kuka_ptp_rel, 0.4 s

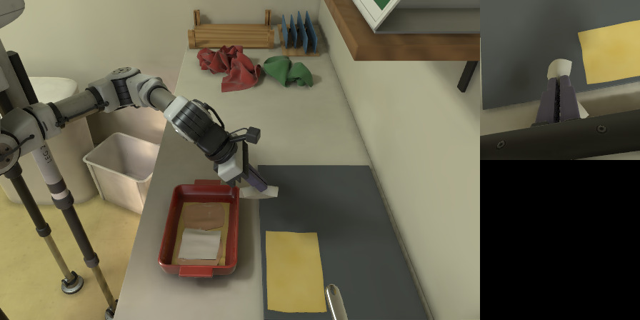R joints -87 88 77 113 121 81 -58, 743 314 1002, 53 35 -77, 55 -84 0, 3. Torso joints 623. Base. Camera 1047 -235 1604, -42 64 -65, 84 55 0

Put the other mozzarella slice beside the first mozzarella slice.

PTP_REL {A1 -12.27, A2 -1.69, A3 -1.91, A4 14.43, A5 -3.28, A6 2.43, A7 -0.46}
GRIP(0.0)
